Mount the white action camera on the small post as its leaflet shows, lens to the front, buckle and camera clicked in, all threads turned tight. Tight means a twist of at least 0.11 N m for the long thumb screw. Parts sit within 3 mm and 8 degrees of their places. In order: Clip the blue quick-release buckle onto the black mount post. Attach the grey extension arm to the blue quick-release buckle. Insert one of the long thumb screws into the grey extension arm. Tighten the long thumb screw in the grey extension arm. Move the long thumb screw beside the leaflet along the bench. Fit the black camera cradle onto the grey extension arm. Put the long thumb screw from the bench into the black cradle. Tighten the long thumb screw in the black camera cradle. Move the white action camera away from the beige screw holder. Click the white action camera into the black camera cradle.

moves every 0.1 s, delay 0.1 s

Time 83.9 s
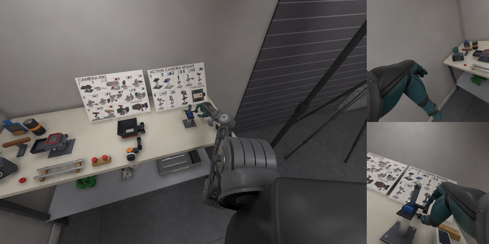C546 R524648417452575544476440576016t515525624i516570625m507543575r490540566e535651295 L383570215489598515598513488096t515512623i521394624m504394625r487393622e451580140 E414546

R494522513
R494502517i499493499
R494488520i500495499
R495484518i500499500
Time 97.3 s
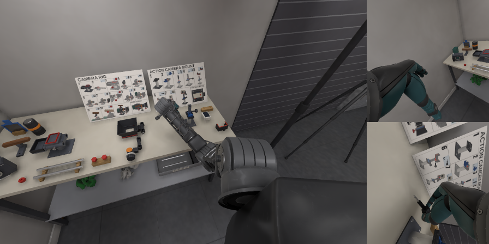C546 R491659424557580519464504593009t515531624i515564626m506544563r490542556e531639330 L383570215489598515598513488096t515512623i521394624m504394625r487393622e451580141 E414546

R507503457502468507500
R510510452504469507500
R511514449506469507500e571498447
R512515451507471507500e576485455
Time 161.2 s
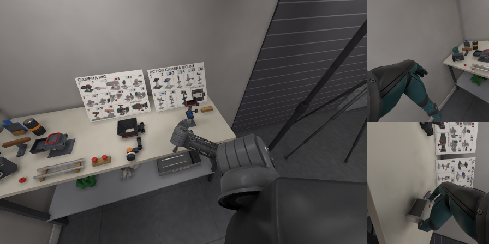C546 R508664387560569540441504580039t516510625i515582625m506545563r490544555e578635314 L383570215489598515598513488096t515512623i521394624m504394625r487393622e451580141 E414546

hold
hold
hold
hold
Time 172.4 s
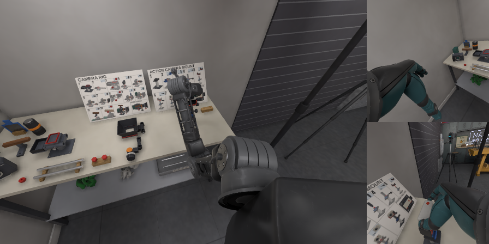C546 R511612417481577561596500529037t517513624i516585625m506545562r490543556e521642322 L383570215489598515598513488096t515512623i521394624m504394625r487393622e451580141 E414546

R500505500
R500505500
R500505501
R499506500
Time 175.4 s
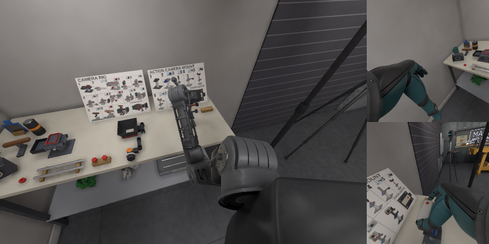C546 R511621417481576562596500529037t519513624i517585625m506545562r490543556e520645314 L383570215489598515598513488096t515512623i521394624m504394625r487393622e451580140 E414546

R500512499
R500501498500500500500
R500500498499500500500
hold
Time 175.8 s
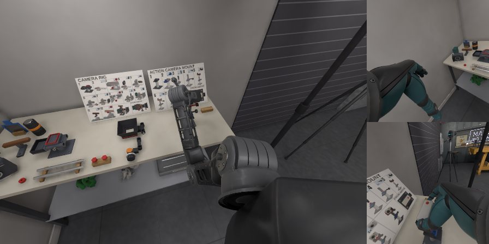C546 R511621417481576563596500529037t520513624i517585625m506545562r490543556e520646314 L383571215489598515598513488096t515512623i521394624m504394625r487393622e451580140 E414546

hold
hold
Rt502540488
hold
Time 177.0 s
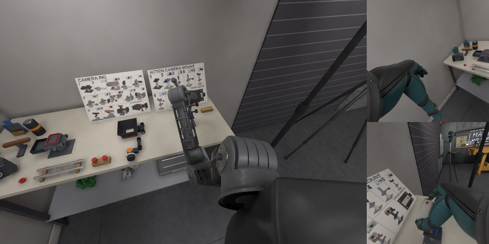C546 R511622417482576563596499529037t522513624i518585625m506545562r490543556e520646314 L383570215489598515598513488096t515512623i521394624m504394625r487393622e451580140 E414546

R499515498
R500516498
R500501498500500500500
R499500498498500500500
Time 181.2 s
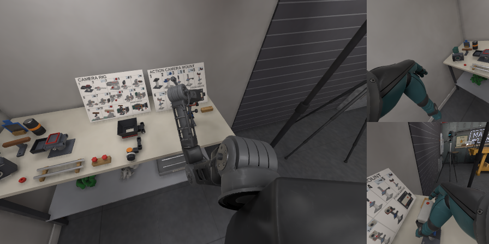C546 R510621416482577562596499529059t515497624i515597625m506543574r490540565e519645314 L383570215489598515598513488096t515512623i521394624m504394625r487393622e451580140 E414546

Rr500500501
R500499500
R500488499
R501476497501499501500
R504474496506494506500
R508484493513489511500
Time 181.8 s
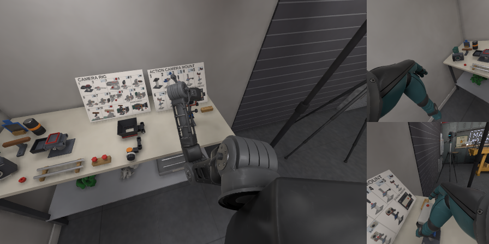C546 R511616416481576562595500530059t515497624i515597626m506543574r490540566e517644316 L383570215489598515598513488096t515512623i521394624m504394625r487393622e451580141 E414546

R510497490519488513500e521517460
R508505488523490511500
R501505487523500503500
R493501485520511495500e510507459
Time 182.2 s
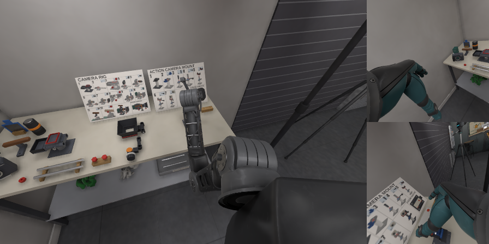C546 R512612413463560571590506543059t515497624i515597626m506543574r490540566e524649303 L383570215489598515598513488096t515512623i521394624m504394625r487393622e451580141 E414546

R486492483512518489500e493501483
R488483483502520486500
R497474483489514490500
R506469485478506497500
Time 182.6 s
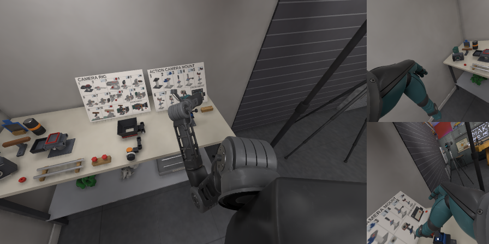C546 R510609407482546587596488526059t515497624i515597626m506543574r490540566e522650294 L383570215489598515598513488096t515512623i521394624m504394625r487393622e451580141 E414546

R511472488474499502500
R510478492477495504500
R508485494483495504500
R506490496488497503500
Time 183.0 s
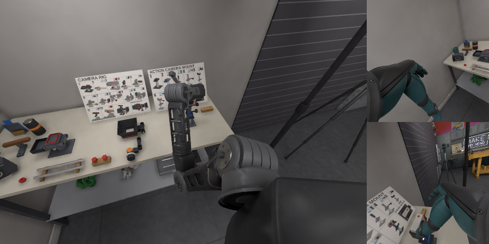C546 R514599401485570570596494526059t515497624i515597626m506543574r490540566e506643308 L383570215488598515598513488096t515512623i521394624m504394625r487393622e451580140 E414546

R504495498493499501500
hold
hold
R500500500
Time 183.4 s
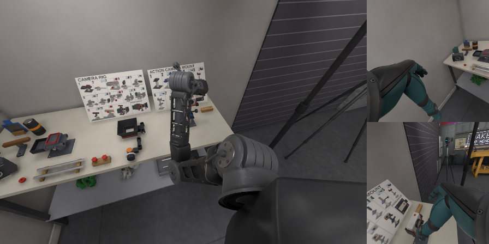C546 R516597399482577561596500529059t515497624i515597626m506543574r490540566e501638314 L383570215488598515598513488096t515512623i521394624m504394625r487393622e451580140 E414546

hold
hold
hold
hold
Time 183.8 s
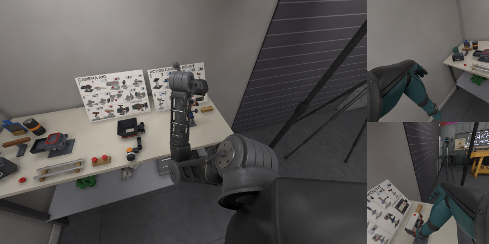C546 R516597399482577561596499529059t515497624i515597626m506543574r490540566e501638315 L383570215489598515598513488096t515512623i521394624m504394625r487393622e451580140 E414546

hold
hold
hold
hold
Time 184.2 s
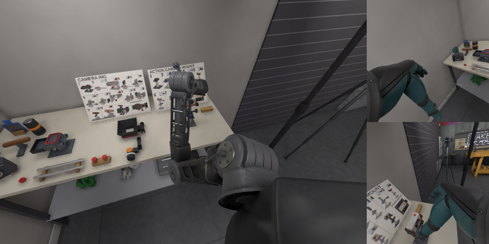C546 R516597399482577561596499529059t515497624i515597626m506543574r490540566e501638315 L383570215489598515598513488096t515512623i521394624m504394625r487393622e451580141 E414546

hold
hold
hold
hold
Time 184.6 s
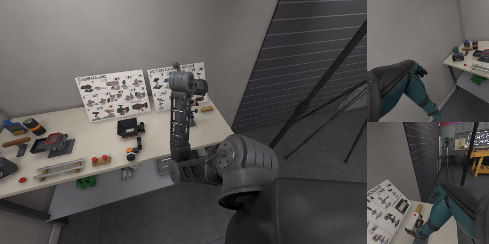C546 R516597399482577561596499529059t515497624i515597626m506543574r490540566e501638315 L383570215489598515598513488096t515512623i521394624m504394625r487393622e451580141 E414546

done
